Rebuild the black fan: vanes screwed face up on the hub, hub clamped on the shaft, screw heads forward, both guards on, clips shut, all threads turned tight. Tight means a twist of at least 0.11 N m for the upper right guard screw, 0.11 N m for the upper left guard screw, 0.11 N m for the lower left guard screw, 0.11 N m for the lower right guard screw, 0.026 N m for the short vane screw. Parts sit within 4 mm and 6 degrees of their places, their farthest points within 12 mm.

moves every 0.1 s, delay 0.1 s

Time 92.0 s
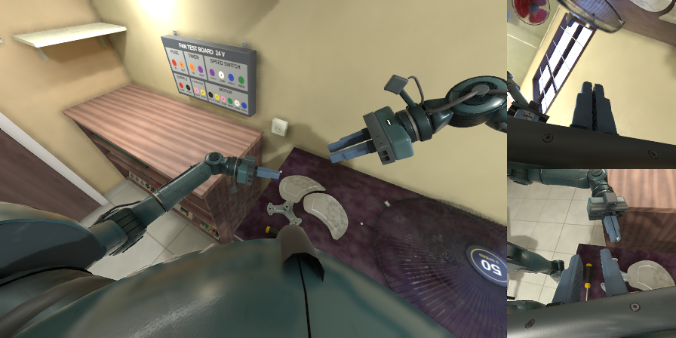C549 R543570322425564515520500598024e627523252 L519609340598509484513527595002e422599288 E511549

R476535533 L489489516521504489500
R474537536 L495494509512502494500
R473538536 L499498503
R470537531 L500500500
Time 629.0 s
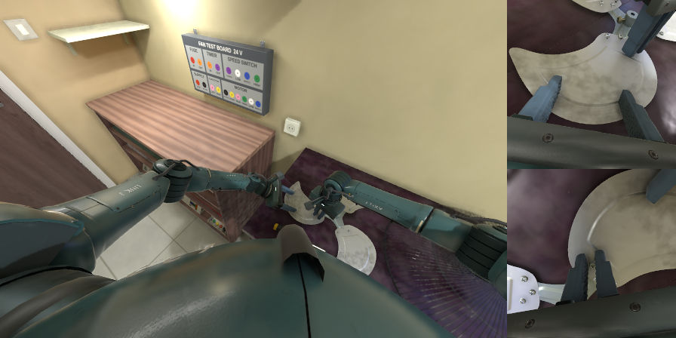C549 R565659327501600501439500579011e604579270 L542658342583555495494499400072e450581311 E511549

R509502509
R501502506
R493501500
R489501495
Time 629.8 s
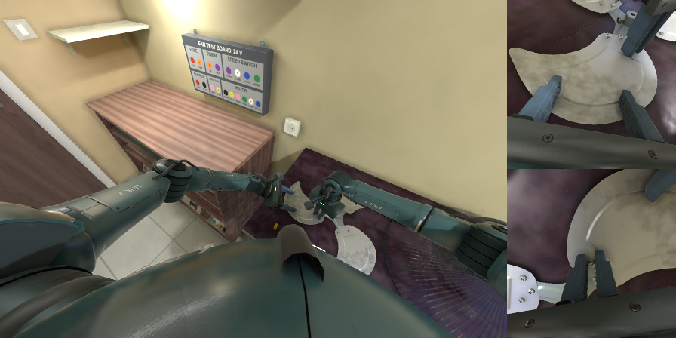C549 R564659327501600501439500579011e604579270 L542658342583555495494499400072e450581311 E511549

hold
R502501503
hold
hold
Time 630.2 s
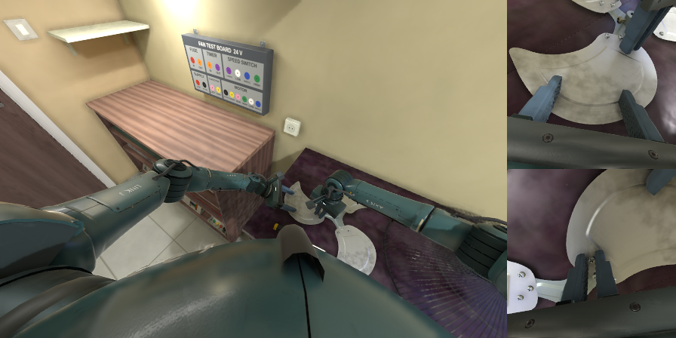C549 R566659328501600500439500579011e604579270 L542658342583555495494499400072e450581311 E511549

R501502501
R500503501499504500496
R500503501499525500500
R500502501500547500500
R500502501500559500497
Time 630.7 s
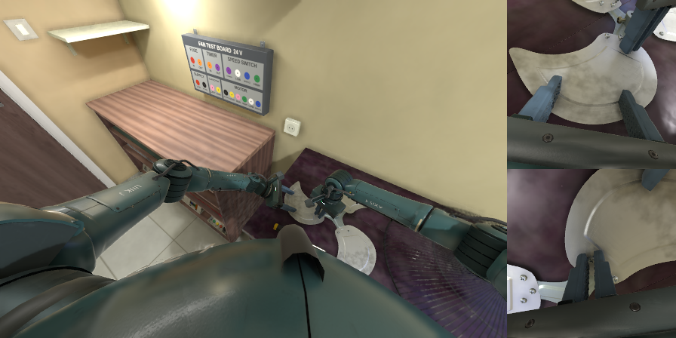C549 R566660328501600500451501587008e604579270 L542658342583555495494499400072e450581311 E511549

R500502501500561500497
R500502502500562501500
R500502502500562501500
R500501502500561500500
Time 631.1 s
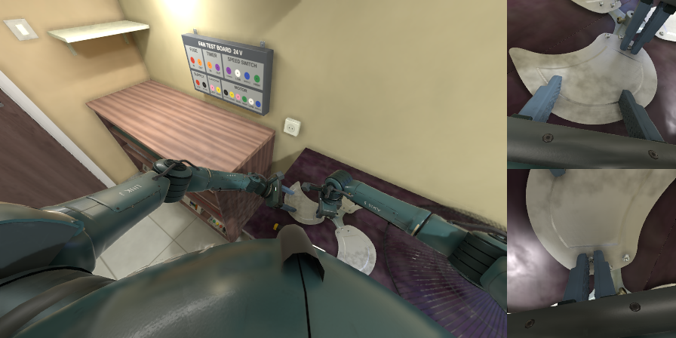C549 R566660328501600500535500594008e602583267 L542658342583555495494499400072e450581311 E511549

R500501502500561500500
R500501502500561501500e493513492
R500501502500561501500
R500502502500562500500
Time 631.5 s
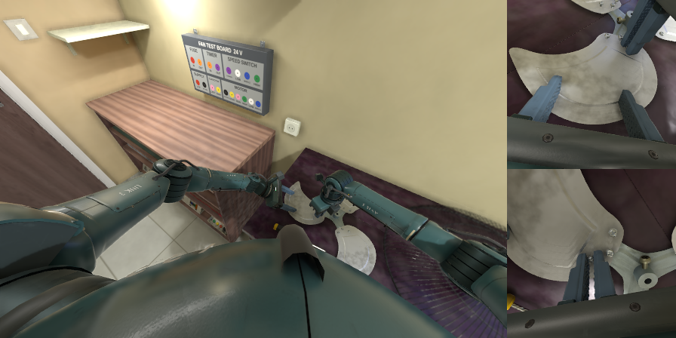C549 R566660328501600500591499543008e600588265 L542658342583555495494499400072e450581311 E511549

R500502502500561500500
R500502502500562501500
R500501502500561501500
R500501502500561501500
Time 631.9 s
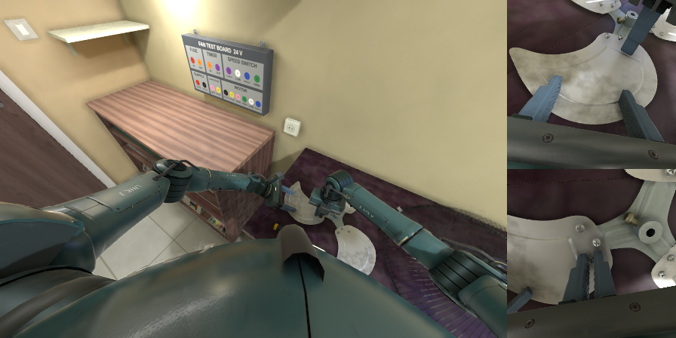C549 R566660328501600500584499446008e597592262 L542658342583555495494499400072e450581311 E511549

R500502502500561500500
R500501502500561500500e485514492
R500501502500562501500
R500501502500562501500
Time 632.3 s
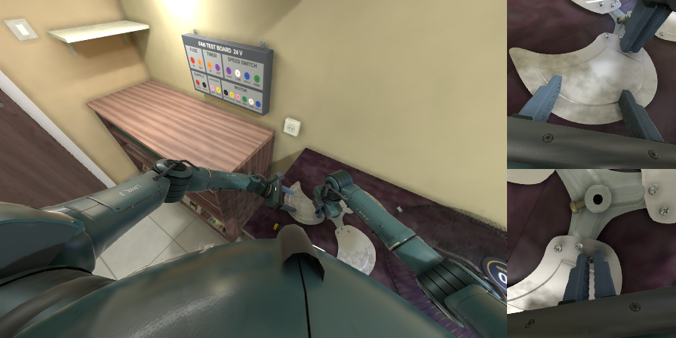C549 R566660328502600500512500401008e592598259 L542658342583555495494499400072e450581311 E511549

R500501502500558501503
R500501502500536501500
R500502502500510500500
R501502501500478500500
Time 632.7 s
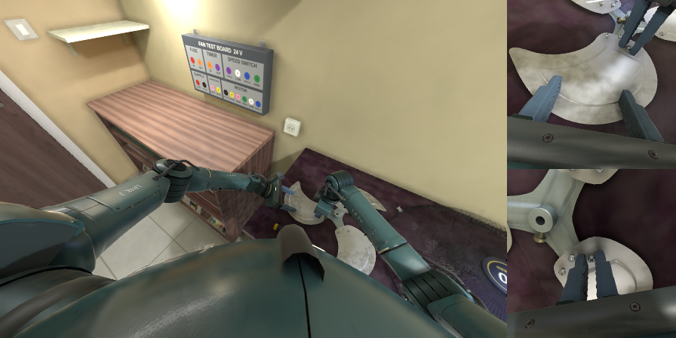C549 R566660328501600500441501420011e586602256 L542658342583555495494499400072e450581311 E511549

R501502501500453500500
R501502501499441500500
R500502501499439500500
R501501501500440500500
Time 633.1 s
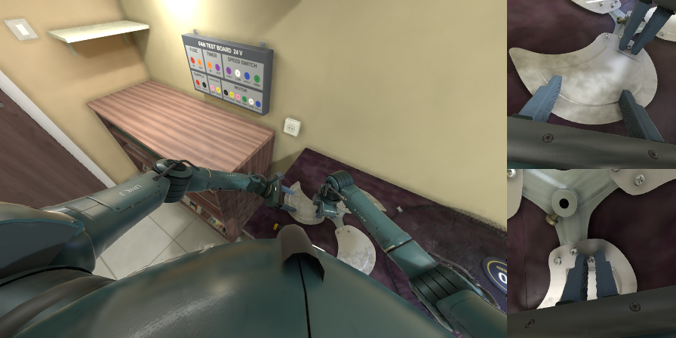C549 R566660328501600500491500400011e590599258 L542658342583555495494499400072e450581311 E511549

R501501501500440500500
R501501501500440500500e510490506
R500502501499439500500
R500502501499439500500
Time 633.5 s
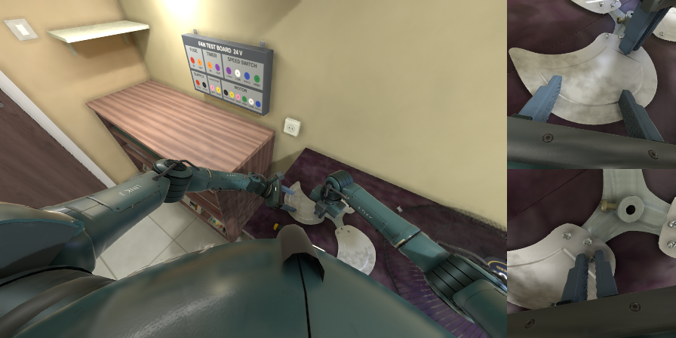C549 R566660328501600500570500429011e596594261 L542658342583555495494499400072e450581311 E511549

R501501502500439500500
R501501501500439501500
R500502501499439501500
R500502501500440500500
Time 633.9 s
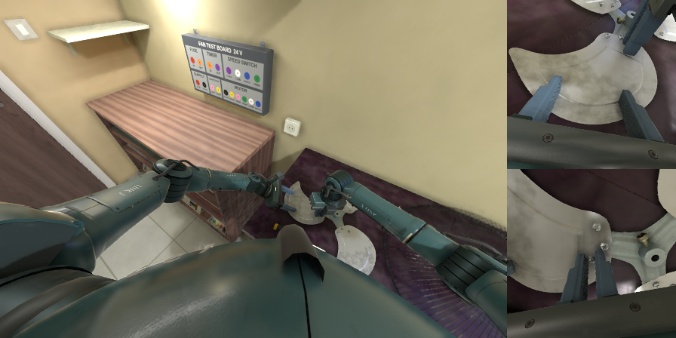C549 R566660328501600500600499510011e600589264 L542658342583555495494499400072e450581311 E511549

R501501502500440500500
R501501501500440500500
R500502501499440500500
R500502501499440500500
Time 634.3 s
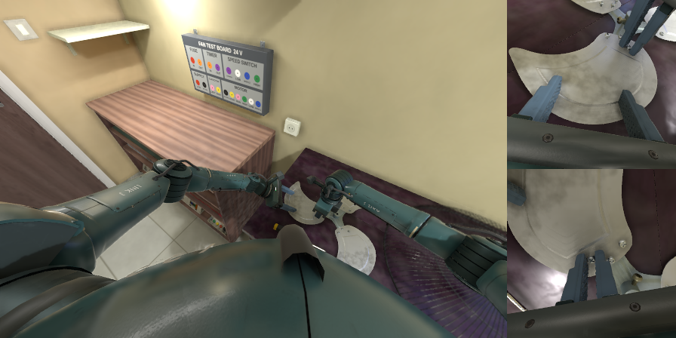C549 R566660328501600500556499583011e602584267 L542658342583555495494499400072e450581311 E511549

R501501502500439500500
R501501501500439500500e503493503
R501501501499440500500
R500501501499439500500
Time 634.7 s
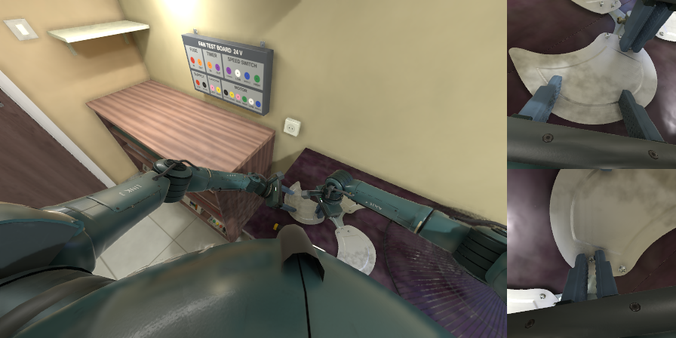C549 R566660328501600501472500596011e604580269 L542658342583555495494499400072e450581311 E511549

R500501502500439500500
R500502501500440501500
R501502501499440500500
R501501501499440500500
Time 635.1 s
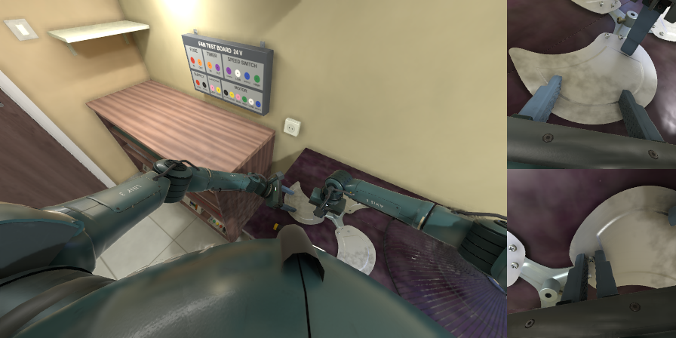C549 R566660328501600501408500539011e604576271 L542659342583555495494499400072e450581311 E511549

R500501501499444500500
R500501502500464500500
R500502502500486500500
hold
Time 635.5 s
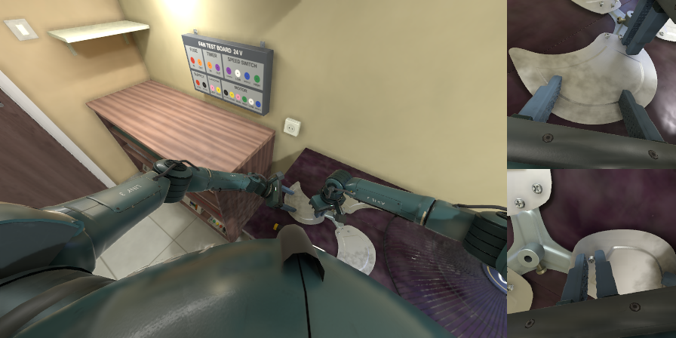C549 R566660328501600500406501467011e605573273 L542659342583555495494499400072e450581311 E511549

hold
R501502500
R501502500499504500496
R501502501500524500500
R500502502500546500500
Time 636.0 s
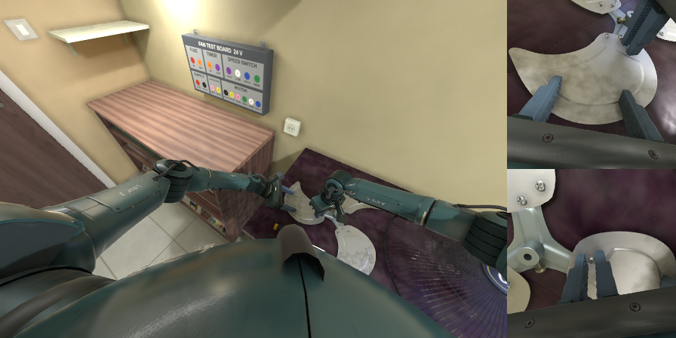C549 R566660328501600500406501467009e605573273 L542659342583555495494499400072e450581311 E511549

R501502502500557501497
R501501502500560501497
R501501502500560500500
R501501502500561500500
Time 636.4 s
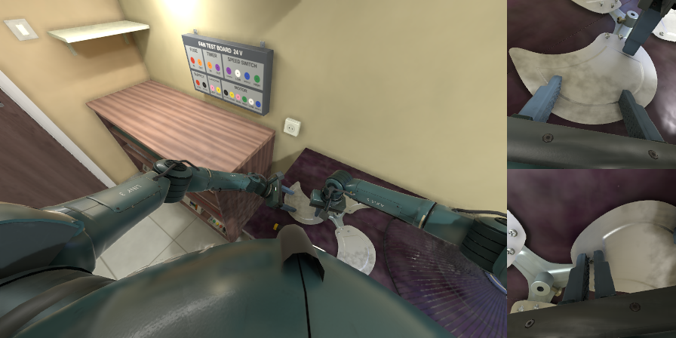C549 R566660328501600500408500540008e604576272 L542658342583555495494499400072e450581311 E511549

R501502501500561500500
R501502501500561501500e498512492
R501501501500560501500
R501501501500560500500
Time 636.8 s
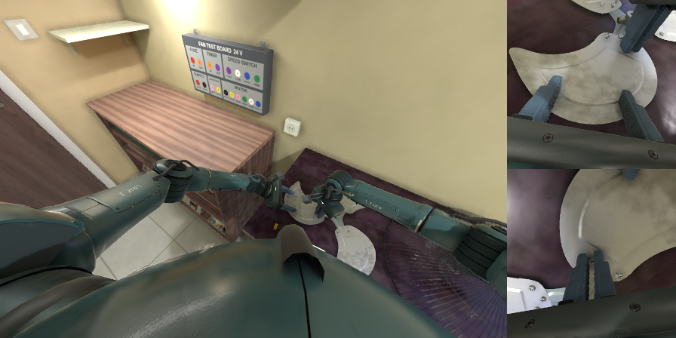C549 R566660328501600500472500596008e604580269 L542658342583555495494499400072e450581311 E511549

R501501501500561500500
R501501501500561501500
R501501501500560501500
R501501501499560500500
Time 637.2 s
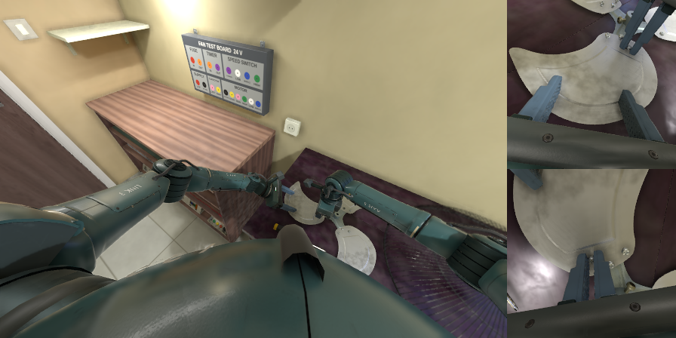C549 R566660328501600501556499583008e602584266 L542658342583555495494499400072e450581311 E511549

R501502501499561500500
R501502501499561501500
R501502501500560501500
R501502501500560500500e491514492
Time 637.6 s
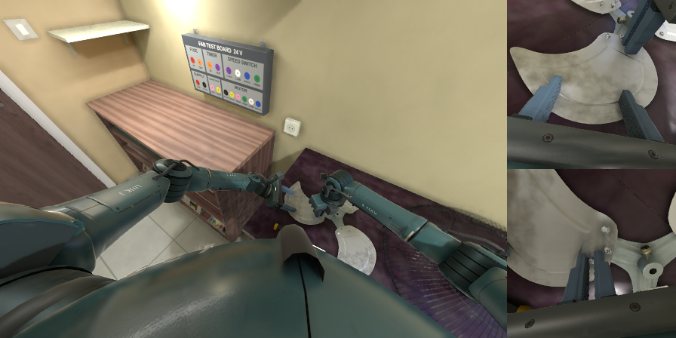C549 R566660328501600500599499511008e600588264 L542658342583555495494499400072e450581311 E511549

R500502501500561500500
R500502501500561501500
R500502501500560501500
R500502502500560501500
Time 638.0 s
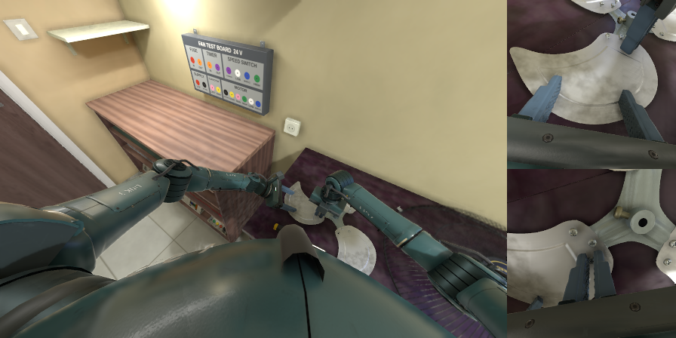C549 R566660328501600500579499439008e596593261 L542658342583555495494499400072e450581311 E511549

R500502502500561501500
R499502502500560501500
R499502503500561501500
R499501503500557501503
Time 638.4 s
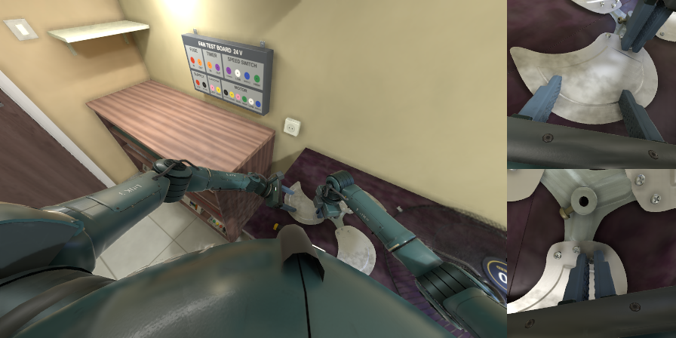C549 R566660328501600500494500400008e591598258 L542658342583555495494499400072e450581311 E511549

R499502503500536501500
R500502502500510501500
R500502502500478500500
R500502502500453500500e510492504
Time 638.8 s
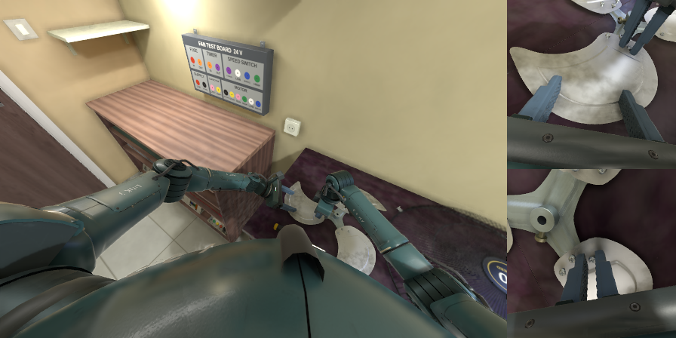C549 R566660328501600500444500417011e587601257 L542658342583555495494499400072e450581311 E511549

R501501501500442500500
R500501502500440500500
R501502501500439500500
R500502501500439500500
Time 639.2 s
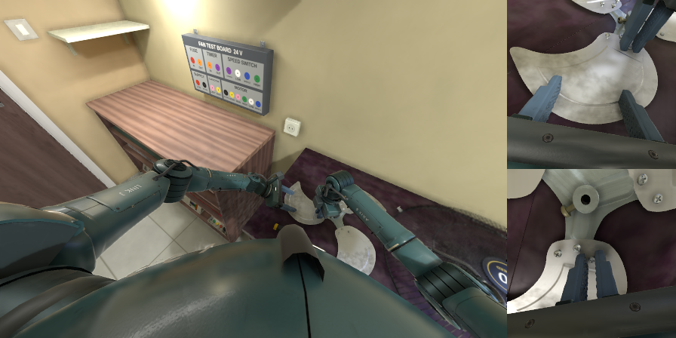C549 R566660328501600500517500401011e593597259 L542658342583555495494499400072e450581311 E511549

R501502502500440500500
R501502502499440500500
R501502501499440500500
R501501501500439500500
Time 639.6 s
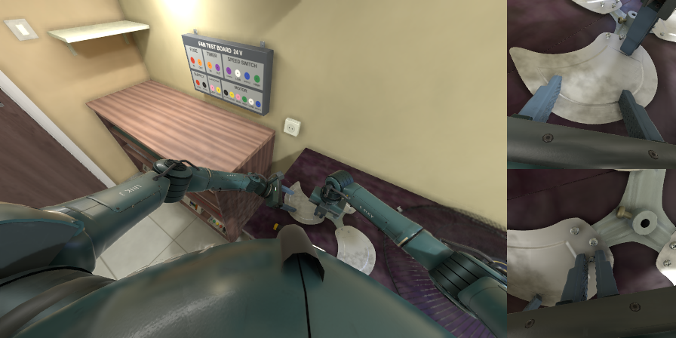C549 R566660328501600500587499450011e597592262 L542658342583555495494499400072e450581311 E511549

R500501502500439501500
R500502502500440500500
R501502501500439500500e505492505
R501501501500439500500
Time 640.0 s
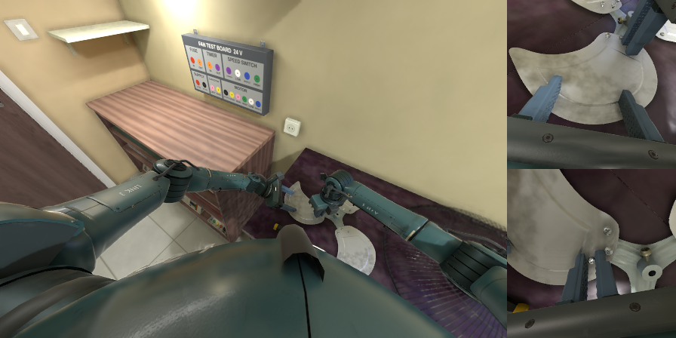C549 R566660328501600500594499535011e601587265 L542658342583555495494499400072e450581311 E511549

R500501501499440500500
R500502501499440500500
R501502501500439500500
R501501501500439500500
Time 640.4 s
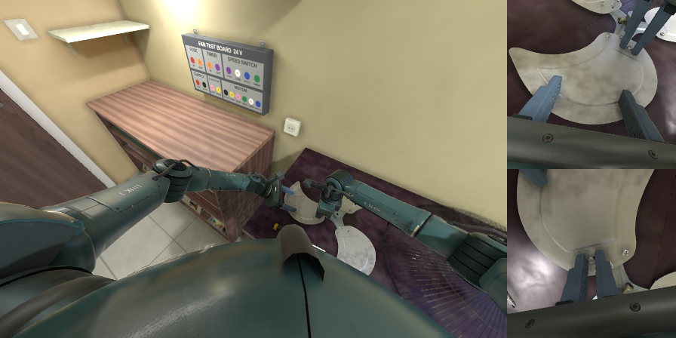C549 R566659328501600500532500595011e603583268 L542658342583555495494499400072e450581311 E511549

R500501501499439500500
R500501502499440500500
R501501502499440500500
R501502501499440500500
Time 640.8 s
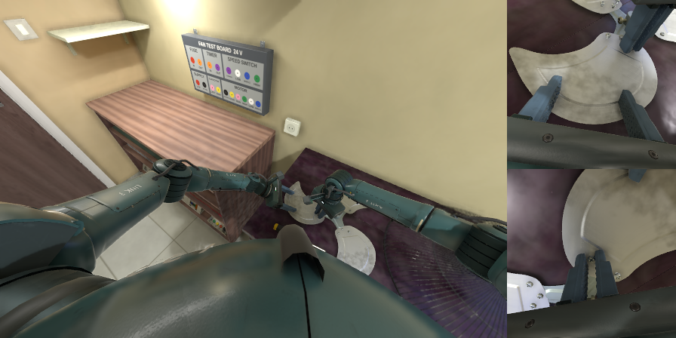C549 R566659328501600500447500585011e604578270 L542658342583555495494499400072e450581311 E511549

R501502501500440501500
R500501501500439501500
R500501501500439500500
R500501502500443500500
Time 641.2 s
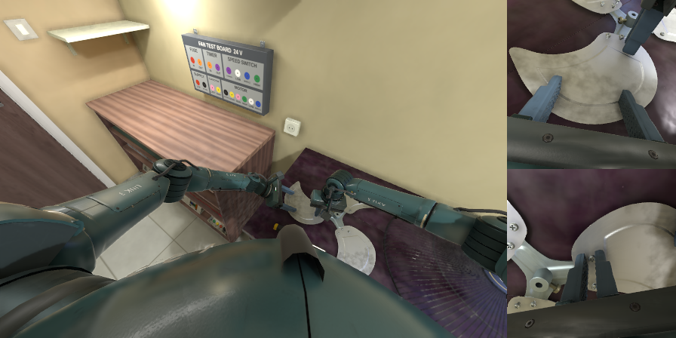C549 R566659328501600501403500525011e605574272 L542658342583555495494499400072e450581311 E511549

R500502501499464500500
R501502501499486500500
R501502501
hold
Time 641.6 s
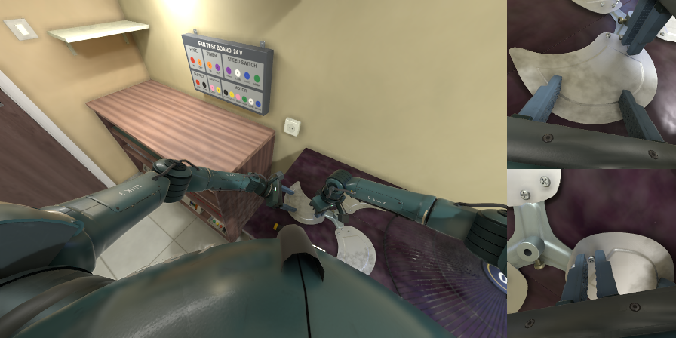C549 R566659328501600500408501460011e605572274 L542658342583555495494499400072e450581311 E511549

hold
R500502501
R500503501500504500496
R500503501500523500500
R501503502500544500497
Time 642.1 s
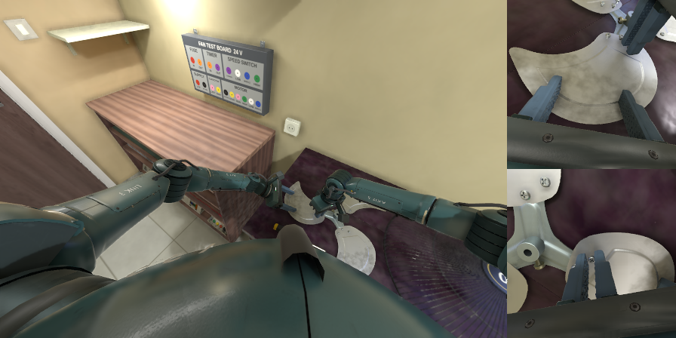C549 R566659328501600500408501461010e605573274 L542658342583555495494499400072e450581311 E511549

R501503502500555500500
R501503501500557500497e498511493
R501503501500557500500
R501503501499557501500
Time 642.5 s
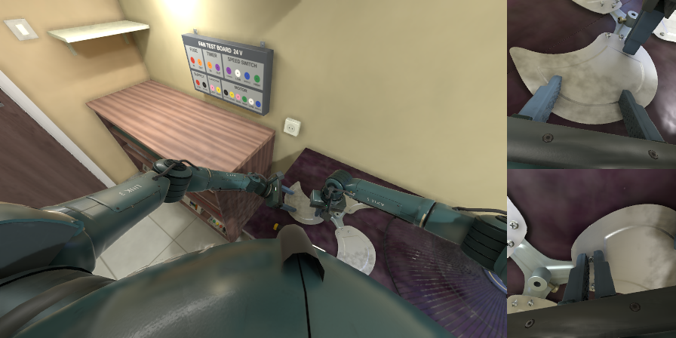C549 R566660328501600501405501532008e605576272 L542658342583555495494499400072e450581311 E511549

R501503501500557501500
R501503501500558500500
R500503501500558501500
R500503502500557501500
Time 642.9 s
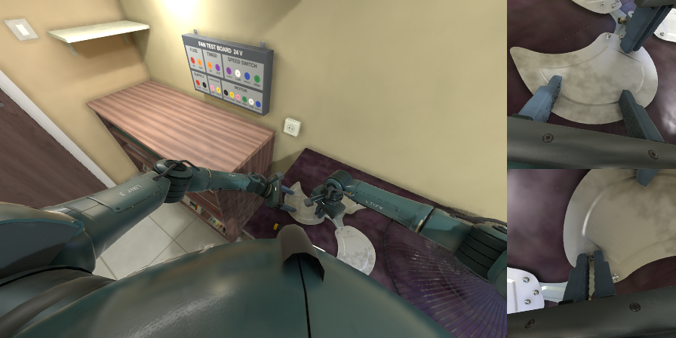C549 R566660328502600500459500591008e604579270 L542659342583555495494499400072e450581311 E511549

R500503502500557501500
R500503502500557501500
R500502502500557501500
R500502502500558501500
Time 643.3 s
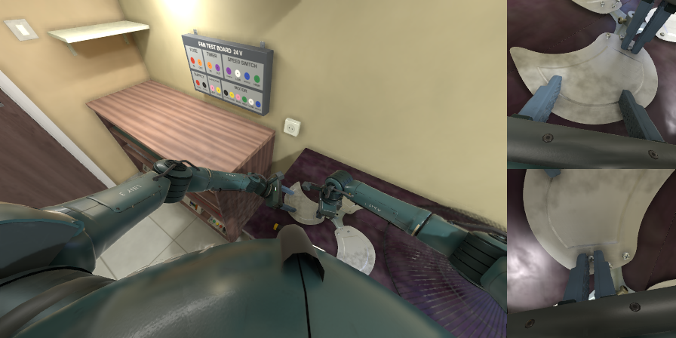C549 R566660328501600500539500592008e603583267 L542659342583555495494499400072e450581311 E511549

R500503503500558500500
R500503503500558500500
R501503503500557501500
R501503503500557501500e493514492
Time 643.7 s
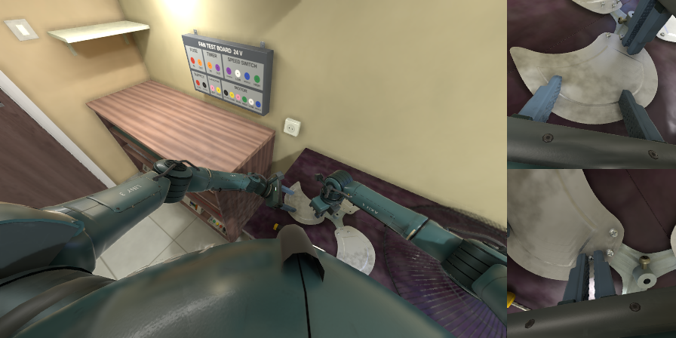C549 R566660328501600500594499534008e601587265 L542659342583555495494499400072e450581311 E511549

R501503502500558500500
R501503502501558500500
R501503502500557500500
R501503502500553501503
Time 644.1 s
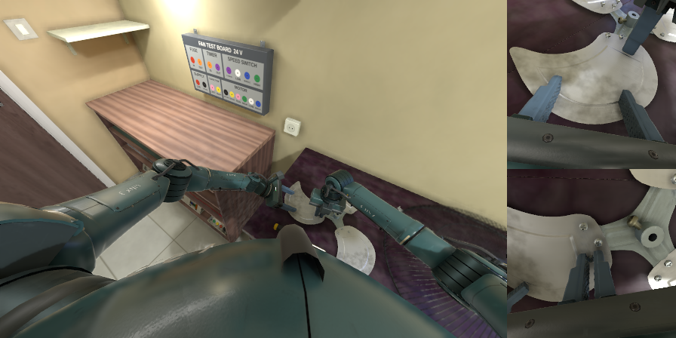C549 R566659328501600500589499454008e598592262 L542658342583555495494499400072e450580311 E511549

R501503502500534501500
R501503501500514500500
hold
hold
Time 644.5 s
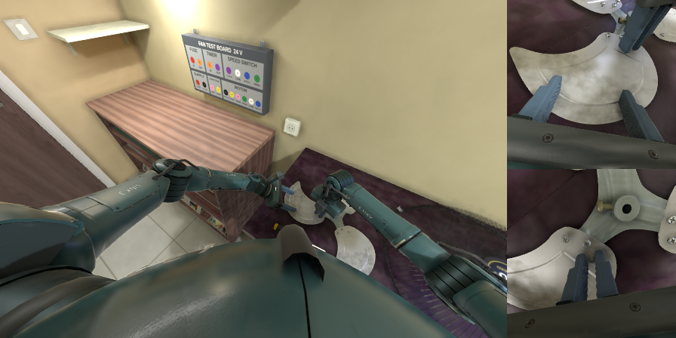C549 R566659328501600501554500416011e595594261 L542658342583555495494499400072e450580311 E511549

R500503500499500501496
hold
hold
R499503501499499500497
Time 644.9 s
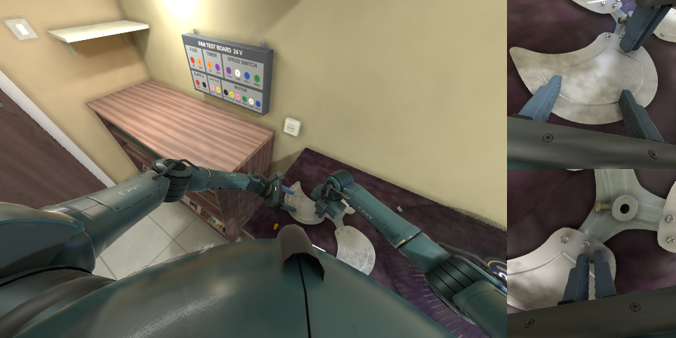C549 R566659328501600500554500416008e595594261 L542658342583555495494499400072e450580311 E511549

R499503501499503501497
R499503501500520501500
R499502501500540501500
R499502501500551501500
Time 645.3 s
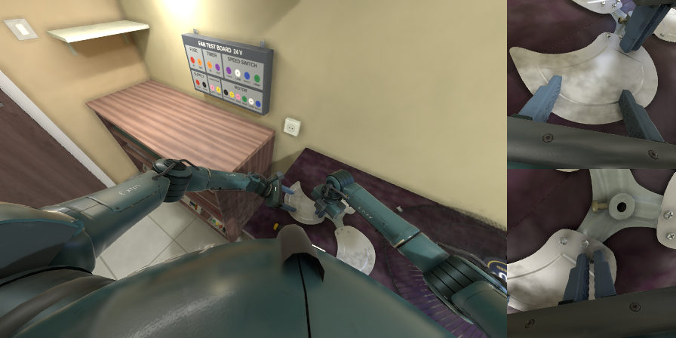C549 R566659328501600500544500410008e595595260 L542658342583555495494499400072e450580311 E511549

R499503502500553501500
R499502502500554501500e484512493
R499502503500550501500
R499502503501532501500
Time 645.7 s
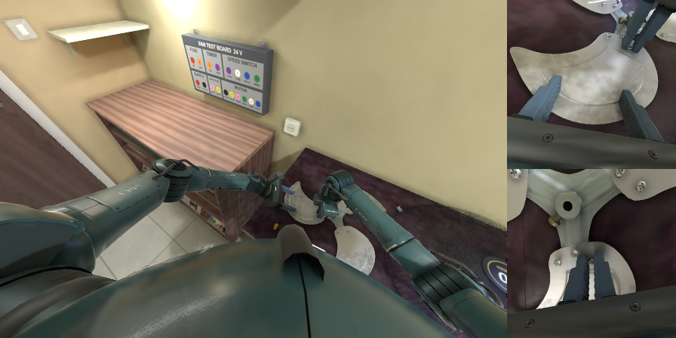C549 R566659328502600500472500404008e590599258 L542658342583555495494499400072e450581311 E511549

R499503504501513501500
hold
hold
R501502502500500500500
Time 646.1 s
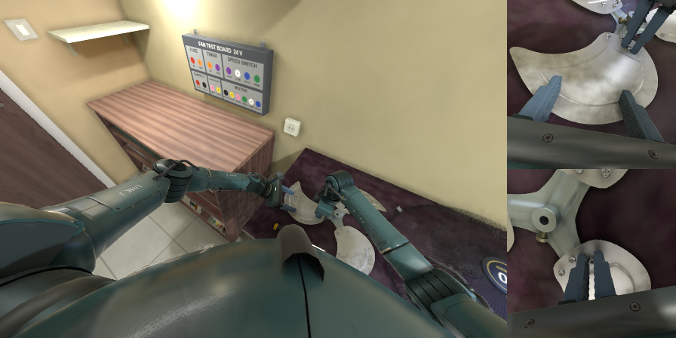C549 R566660328501600500446500416008e587601257 L542658342583555495494499400072e450581311 E511549

hold
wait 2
R501502501
hold
hold
